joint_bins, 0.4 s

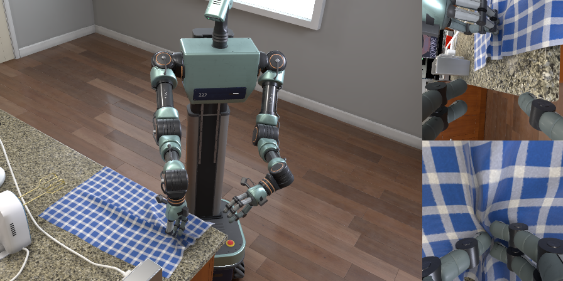R joints 60 1 39 1 -100 -140, 682 -242 942, -1 1 -100, -76 65 1, 0, tips 0 -10 145, 12 5 147, -12 3 147. L joints 38 -12 66 48 -72 -54, 684 -53 1001, 35 -83 -43, -34 32 -89, 50, tips 0 34 145, 12 -33 147, -12 -33 147. Torso joints 739. Camera 1742 -362 2061, -81 17 -56, 17 98 6

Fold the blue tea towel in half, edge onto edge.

120 128 155 131 112 118 0 128 128 128 128 128 128 128 128 128 138 128 115 131 117 171 101 128 128 128 128 128 128 128 128 128 128
